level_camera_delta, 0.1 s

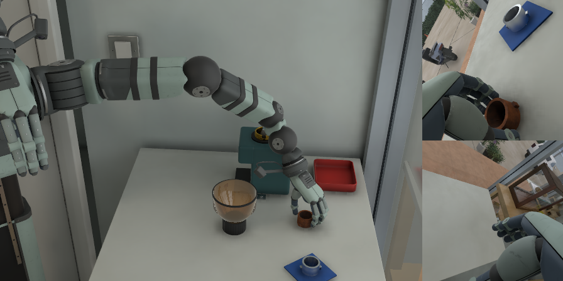R -251 408 643, 0 100 0, 54 0 -84, 81, tips 13 -10 103, 18 89 104, 3 90 105, -11 90 102. L 226 909 1098, 0 100 1, -68 0 73, 46, tips 13 -9 105, 18 -68 106, 3 -68 106, -10 -64 102. Base. Camera 932, 0 53 85, 100 1 0

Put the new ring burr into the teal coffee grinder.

R500500500 L500500500500500500502t500500500i500498500m500498500r500494500 B500500500
